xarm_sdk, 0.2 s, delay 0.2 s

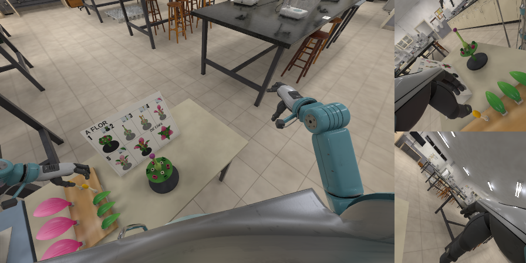R 442 -400 1146, 47 -9 -88, 87 -15 48, 96, tips 15 -12 123, 21 106 124, 4 106 125. L 391 409 945, -5 -3 -100, -43 90 -1, 37, tips 15 -21 124, 21 -73 126, 4 -72 125. Base. Head -13 53. Camera 94 -16 1539, 58 -14 -80, -23 -97 0
right.set_servo_cartesian([442.2, -399.7, 1146.2, 151.6, 0.4, 79.9])
right.set_gripper_position(850)
right.move_thumb(15.0, -12.0, 123.1)
right.move_index(21.2, 105.7, 124.2)
right.move_middle(4.0, 106.3, 125.3)
left.set_servo_cartesian([391.1, 409.3, 945.5, -179.7, -3.1, -154.3])
left.set_gripper_position(323)
left.move_thumb(14.6, -21.0, 124.4)
left.move_index(20.7, -72.7, 125.7)
left.move_middle(4.3, -72.3, 125.3)
base.move(0.0, 0.0, 0.0)
head.move(-13.1, 53.4)

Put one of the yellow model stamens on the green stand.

right.set_servo_cartesian([442.2, -399.8, 1145.9, 151.6, 0.4, 79.9])
right.move_index(21.2, 105.6, 124.3)
left.set_servo_cartesian([392.2, 430.7, 910.6, -178.1, 0.0, -154.2])
left.set_gripper_position(325)
left.move_thumb(14.7, -21.1, 124.4)
left.move_index(20.8, -72.4, 125.7)
left.move_middle(4.3, -71.7, 125.3)
base.move(-0.1, 0.1, 0.0)
